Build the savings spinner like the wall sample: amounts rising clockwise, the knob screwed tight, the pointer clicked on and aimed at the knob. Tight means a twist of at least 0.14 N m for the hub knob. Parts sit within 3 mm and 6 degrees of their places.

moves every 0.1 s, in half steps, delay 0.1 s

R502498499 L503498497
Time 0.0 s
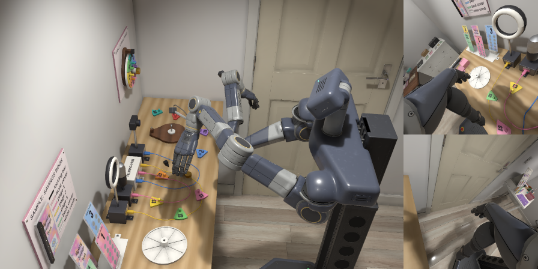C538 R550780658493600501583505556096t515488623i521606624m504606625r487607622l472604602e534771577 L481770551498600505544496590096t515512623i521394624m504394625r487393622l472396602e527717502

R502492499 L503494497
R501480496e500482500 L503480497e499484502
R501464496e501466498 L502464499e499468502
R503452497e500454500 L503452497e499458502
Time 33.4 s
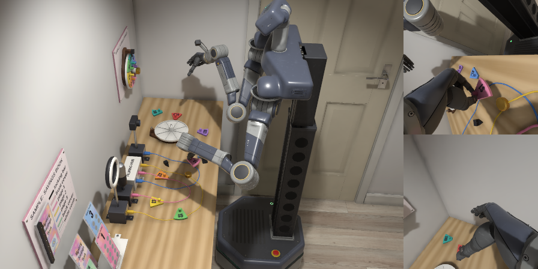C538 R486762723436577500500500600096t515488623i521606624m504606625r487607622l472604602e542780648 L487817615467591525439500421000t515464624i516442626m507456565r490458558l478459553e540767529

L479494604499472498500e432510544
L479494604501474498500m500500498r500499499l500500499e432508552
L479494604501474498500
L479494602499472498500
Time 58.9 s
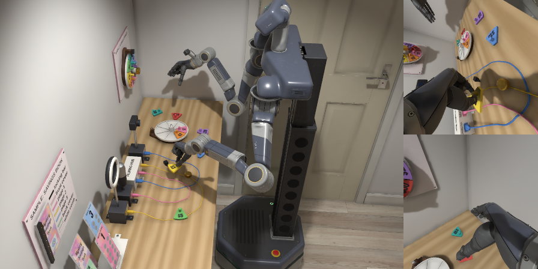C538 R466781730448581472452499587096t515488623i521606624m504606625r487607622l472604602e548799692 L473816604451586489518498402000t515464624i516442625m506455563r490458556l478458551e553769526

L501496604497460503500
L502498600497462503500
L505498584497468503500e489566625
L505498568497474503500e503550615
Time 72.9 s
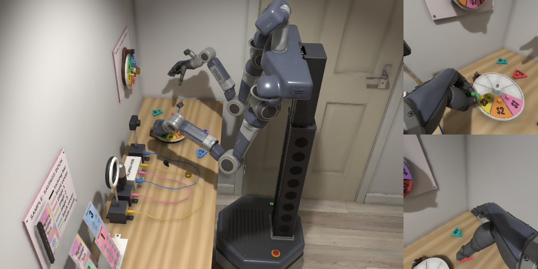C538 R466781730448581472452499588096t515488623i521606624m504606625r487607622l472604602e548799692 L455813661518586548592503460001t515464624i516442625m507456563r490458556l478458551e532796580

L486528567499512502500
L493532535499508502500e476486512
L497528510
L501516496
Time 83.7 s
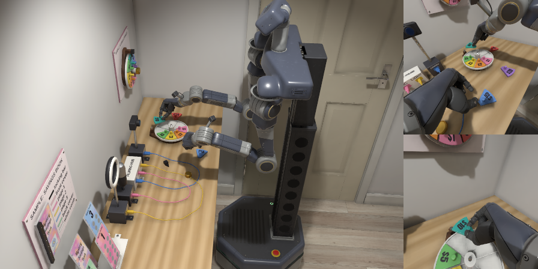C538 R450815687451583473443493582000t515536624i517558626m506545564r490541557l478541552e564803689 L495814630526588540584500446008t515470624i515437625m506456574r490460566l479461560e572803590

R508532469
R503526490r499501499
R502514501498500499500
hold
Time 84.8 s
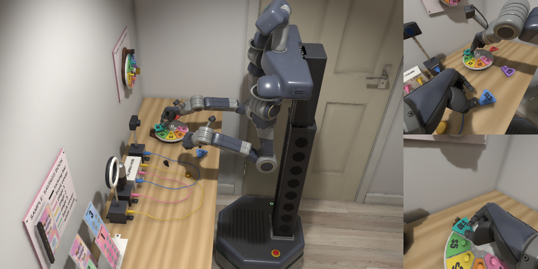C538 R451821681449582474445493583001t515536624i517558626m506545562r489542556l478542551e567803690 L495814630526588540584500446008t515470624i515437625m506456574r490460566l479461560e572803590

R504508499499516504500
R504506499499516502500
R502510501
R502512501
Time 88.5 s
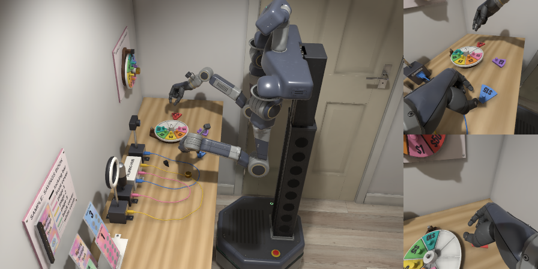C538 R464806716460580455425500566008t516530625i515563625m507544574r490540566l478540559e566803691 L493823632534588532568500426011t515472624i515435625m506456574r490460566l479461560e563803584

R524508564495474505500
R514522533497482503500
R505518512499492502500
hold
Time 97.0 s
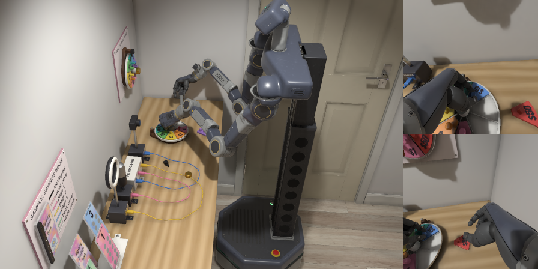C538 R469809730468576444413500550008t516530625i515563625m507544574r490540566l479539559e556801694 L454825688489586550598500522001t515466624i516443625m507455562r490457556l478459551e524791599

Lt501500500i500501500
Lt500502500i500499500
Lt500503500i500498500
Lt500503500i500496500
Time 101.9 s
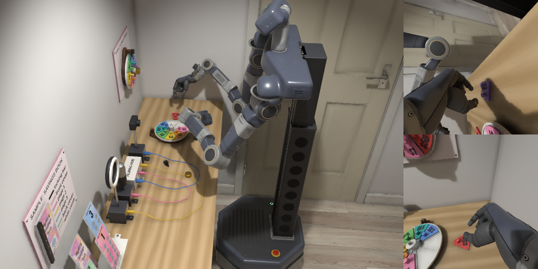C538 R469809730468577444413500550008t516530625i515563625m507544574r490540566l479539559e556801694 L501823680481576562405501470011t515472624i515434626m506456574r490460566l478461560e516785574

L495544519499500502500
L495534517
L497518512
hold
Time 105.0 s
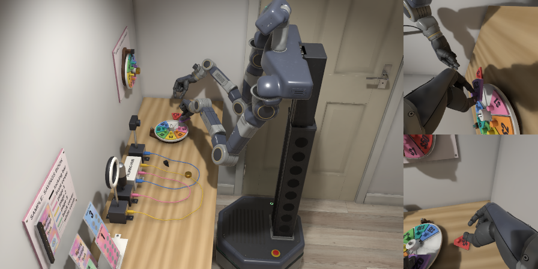C538 R469809730468577444413500550008t516530625i515563625m507544574r490540566l479539559e556801694 L475815690439579507499508400001t515466624i516444625m506455563r490458556l478459551e526793587

L449500511504440499500
L456512511504442501500
L464524509504450501500
L480530505502470501500
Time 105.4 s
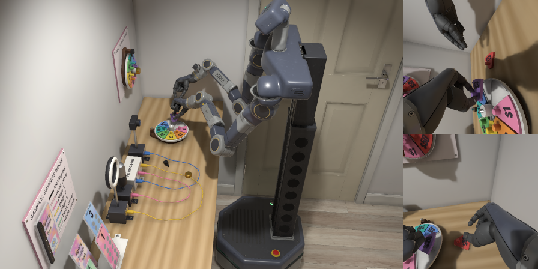C538 R469809730468577444413500550008t516530625i515563625m507544574r490540566l479539559e556801694 L464816692442580484540512409001t515466624i516444625m506455563r490458556l478459551e524791600

L494526498500488500500
L501514496
hold
hold
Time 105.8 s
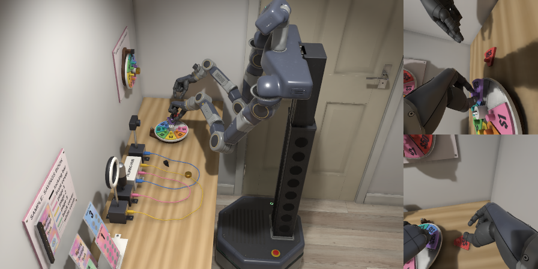C538 R469809730468577444413500550008t516530625i515563625m507544574r490540566l479539559e556801694 L462821692444580479549512414001t515466624i516444625m506455563r490458556l478459551e524790605

L502500499
hold
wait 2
L500504500502498501500
L498510501504494501500
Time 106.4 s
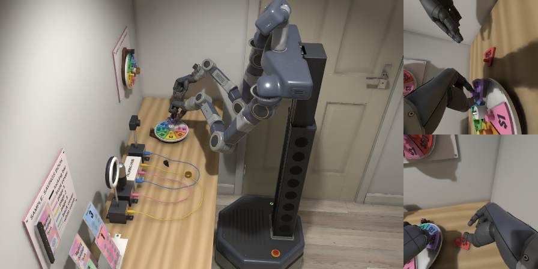C538 R469809730468576444413500550008t516530625i515563625m507544574r490540566l479539559e556801694 L462821692444580479549512414001t515466624i516444625m506455563r490458556l478459551e524790605

L500514500
L501514498
L502510494496500499500
L502504492492500500500
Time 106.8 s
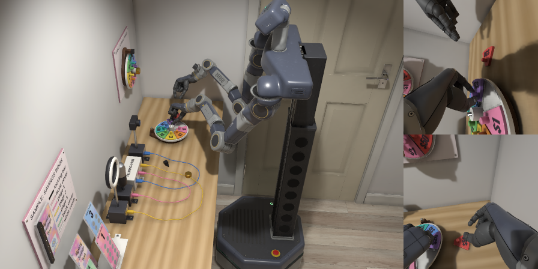C538 R469809730468576444413500550008t516530625i515563625m507544574r490540566l479539559e556801694 L462824693444580479551513415001t515466624i516444625m506455563r490458556l478459551e525790606

L501502496487498501500
L502502501485498500500
hold
L502500501496500499500
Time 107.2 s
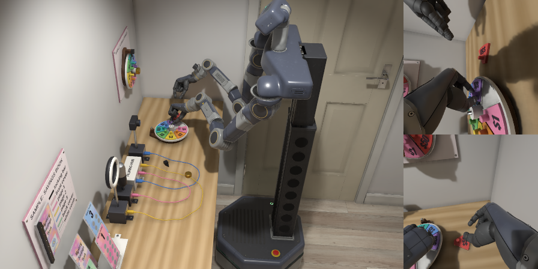C538 R469809730468576444413500550008t516530625i515563625m507544574r490540566l479539559e556801694 L462825692444578471552505415001t515466624i516444625m506455563r490458556l478459551e524788608

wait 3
Lt502495499i501505499
Lt500499500i500501500
Lt500502500i500499500
Lt500503500i500497500
Lt500503500i499497500
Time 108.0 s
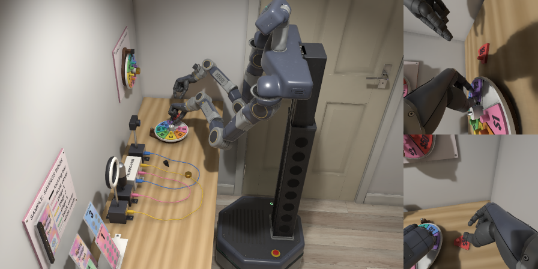C538 R469809730468576444413500550008t516530625i515563625m507544574r490540566l479539559e556801694 L462825692444578470552504415003t514467624i516443626m506455563r490458556l478459551e523788609

L501498498
Lt501500500i499496500m500502503r500500503l500500502
R503500497500502500500t500498499i500503500 L501494498m500501503r500501504l500501503
R505508491503512497500 L501486496m500501507r500503505l501502506
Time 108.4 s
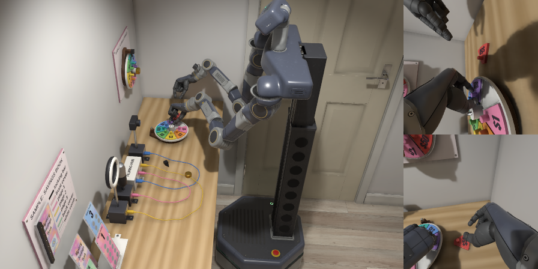C538 R469809730468576444414500550008t516530625i515563625m507544574r490540566l479539559e556801694 L462825692445578470552504415007t515469624i515439626m506456564r490458558l478459552e523788609

R508520484508526494500 L502474494m500499505r500501505
R515530475511540490500 L502454484m500500503r500500504l500500503
R516536469513550489500 L500440467t500501500m500500502r500499503l500500502e490500477
R515538467513554489500 L498448437500502500500m500500502r500500502l500500502
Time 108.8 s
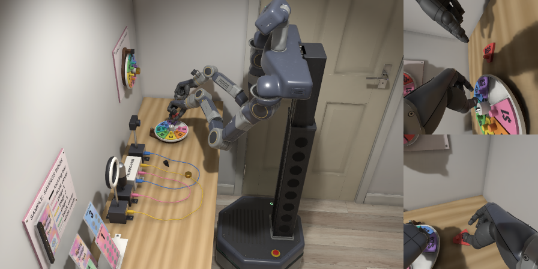C538 R471814727461582457427501569011t515528624i516566625m507544574r490540566l479539559e567803691 L462818690444578470552504414007t515469624i515437626m507456570r490460564l478460557e523788608

R513536466511554489500 L495464412498504499500m500500502r500500502
R512530472509546488500 L494478399m500500502
R509520482506536491500 L492486397498502499500m500500502
R506510493503522495500 L494490397
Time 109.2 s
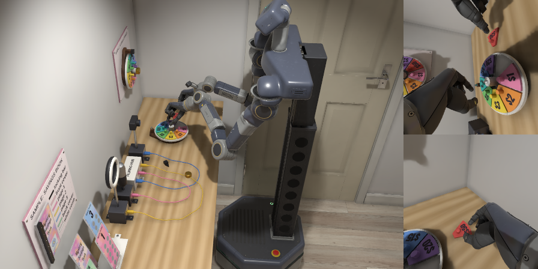C538 R473822722457588479456500590011t515528624i516566625m507544574r490540566l479539559e580802692 L460811671444578471550504413008t515470624i515437626m507456572r490460566l478460559e526793596

R502504499501508498500 L494490397498502501500m500500502
L494488397498504501500
L494488397
L494490397498502499500
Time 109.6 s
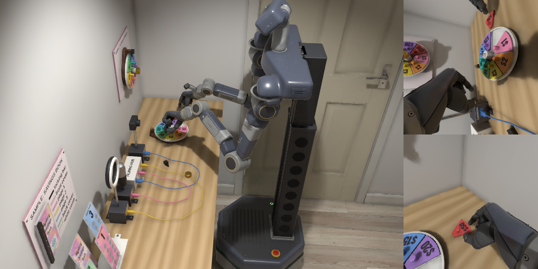C538 R473823721457588482462500592011t515528624i516566625m507544574r490540566l479539559e580803693 L459808649443577472547503412008t515470624i515437626m507456574r490460566l478460559e539799584

L494490397496502499500
L494488397498504499500
L494488397498504499500
L494490397
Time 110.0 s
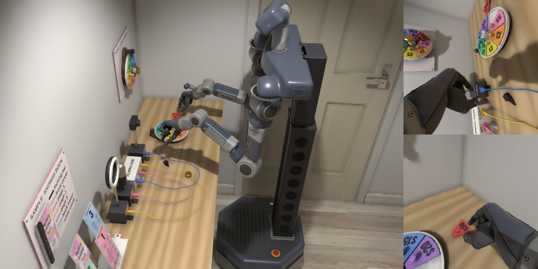C538 R473823721457588482462500592011t515528624i516566625m507544574r490540566l479539559e580803693 L457807629443577472546502411008t515470624i515437626m507456574r490460566l478460559e552802581

L492490397498502499500
L492494397498504499500
L495500403
L497516433498502501500
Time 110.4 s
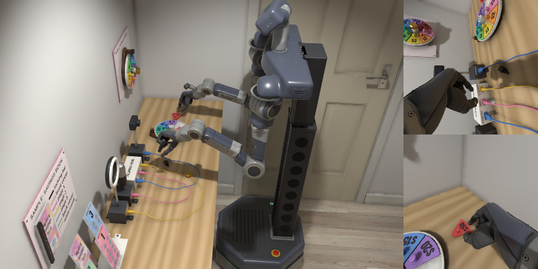C538 R473823721457588482462500592011t515528624i516566625m507544574r490540566l479539559e580803693 L455805604442577473543501410008t515470624i515437626m507456574r490460566l478460559e558802581

L500528467
L501520490498500499500
hold
hold
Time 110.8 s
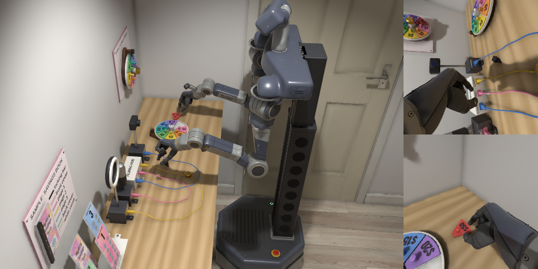C538 R473823721457588482462500592011t515528624i516566625m507544574r490540566l479539559e580803693 L454809597442577473543501410008t515470624i515437626m507456574r490460566l478460559e561803583

hold
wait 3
L504500501
hold
hold
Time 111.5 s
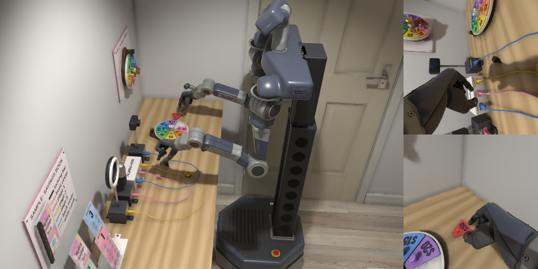C538 R473823721457588482462500592011t515528624i516566625m507544574r490540566l479539559e580803693 L455809598442577473543500410008t515470624i515437626m507456574r490460566l478460559e561803583

hold
R491506495
R480516490
R473528486
R473536486
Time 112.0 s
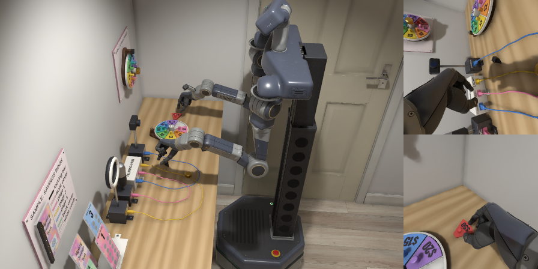C538 R471825720457589482462500592011t515528624i516566625m507544574r490540566l479539559e578803692 L455809598442577473543500410008t515470624i515437626m507456574r490460566l478460559e561803583

R480530490499500502500
R491518495
R498506499
L502498501
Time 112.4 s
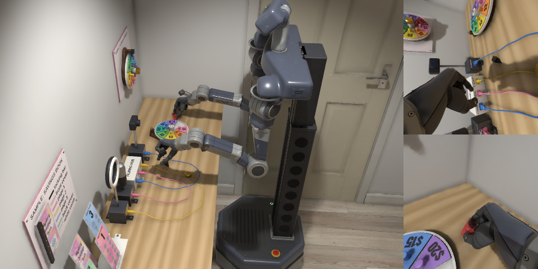C538 R466831718457588482461500592011t515528624i516566625m507544574r490540566l479539559e576803692 L454809598442577473543500410008t515470624i515437626m507456574r490460566l478460559e561803583

hold
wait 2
R500500500t500504500i500496500
R500500500500502500500
hold
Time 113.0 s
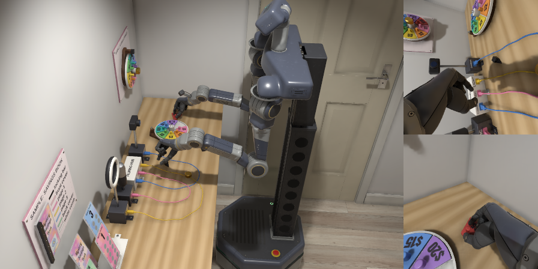C538 R466831718456588482462500592010t515529624i516565625m507544574r490540566l479539559e576803692 L454809598442577473543500410008t515470624i515437626m507456574r490460566l478460559e561803583

Rt499503500i500496500
Ri500496500
Rt499503500i500496500
R502500499500502500500t500503500i500496500
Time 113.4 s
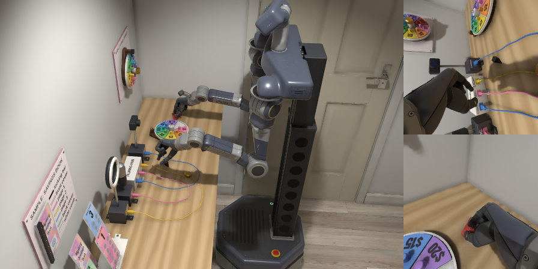C538 R466831718456588482462500593003t515533624i516560625m507544574r490540566l479539559e575803692 L454809598442577473543500410008t515470624i515437626m507456574r490460566l478460559e561803583

R502498499t500499500i500499500
R502488501500500500500t501503499i501496498m500499499r500500499
R502474499t501507498i501492497m500500497r500500497l500500497
R503452488502514499500t501509497l501500497
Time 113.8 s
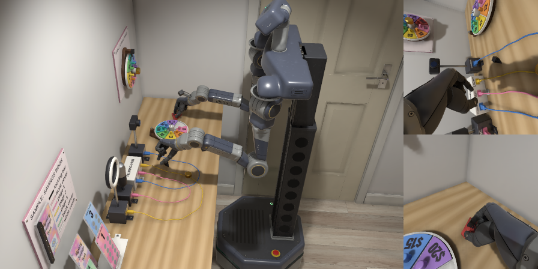C538 R466831718456588483463500593002t515533624i516558625m507544574r490540566l479539559e575803692 L454809598442577473543500410008t515470624i515437626m507456574r490460566l478460559e561803583

R504436470507530498500i501493498m500500497r500500497
R507440442509542496500t501508498m500500497r500500497l501501498
R512454416509548496500m500500497l501501498
R514468402511548497500i501492497m500500497r500500497l500500498
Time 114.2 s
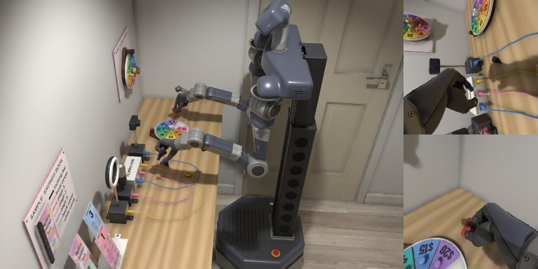C538 R467820712456589494481497598001t515535623i516557625m507544570r490540562l479539556e569803691 L454809598442577473543500410008t515470624i515437626m507456574r490460566l478460559e561803583

R514480400510548494500m500500497r500500497l500500498
R512502414508542494500e435482448
R509520434507534496500m500500497r500501497l500501498
R508528463503520497500
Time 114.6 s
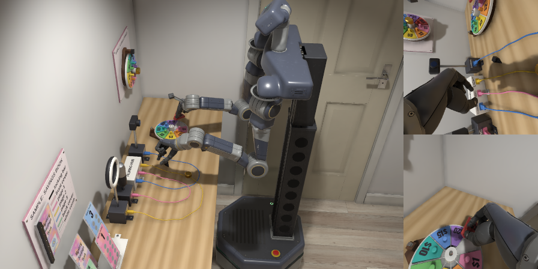C538 R469816693460590515515490598001t515535624i516557625m507544567r490540559l479540553e555800683 L454809597442577473543500410008t515470624i515437626m507456574r490460566l478460559e561803583

R503524488m500500497l500501498
R502514501
Ri501493498m500501498r500502499l500501499
hold
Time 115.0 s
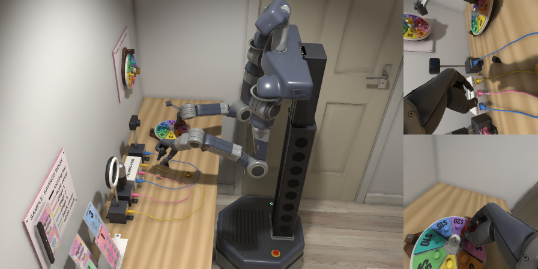C538 R470821689463591520524488596001t515535624i516557625m507544563r490540557l478541551e552799680 L454809598442577473543500410008t515470624i515437626m507456574r490460566l478460559e561803583

hold
hold
hold
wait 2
R502504501501508496500
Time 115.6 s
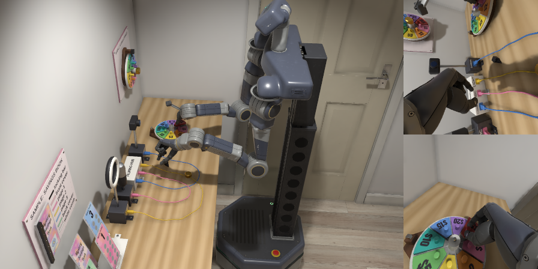C538 R470821689463591520523488597001t515535624i516557625m507545562r490542556l478542551e552799680 L454809598442577473543500410008t515470624i515437626m507456574r490460566l478460559e561803583

R502508501502514492500
R502512501
R502514501498504499500
R502510499495500503500
